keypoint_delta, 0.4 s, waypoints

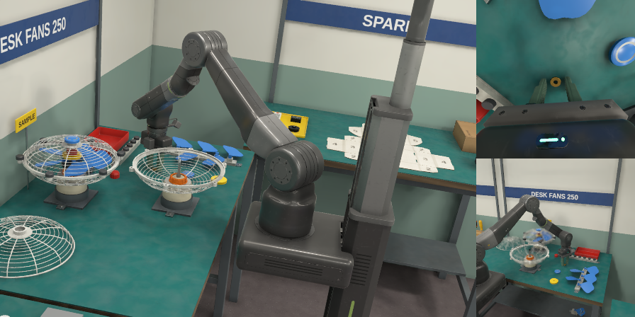R -197 851 1874, 0 100 -1, 77 0 -63, 36. Base. Camera 865, 4 39 92, 99 -12 0

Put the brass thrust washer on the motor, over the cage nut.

R501500498526500479471501525 B500500500
